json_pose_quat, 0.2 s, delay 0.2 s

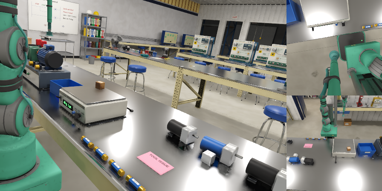R 283 278 395, 0 0 -100, 0 -100 0, 40. Camera -67 -669 459, 69 67 -28, 72 -68 13
{"arm": {"position": [0.283, 0.278, 0.395], "rotation": [0.000, -1.000, 0.000, 0.001], "gripper": 0.040}}

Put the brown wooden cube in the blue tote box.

{"arm": {"position": [0.347, 0.293, 0.366], "rotation": [0.000, -1.000, 0.001, 0.000]}}
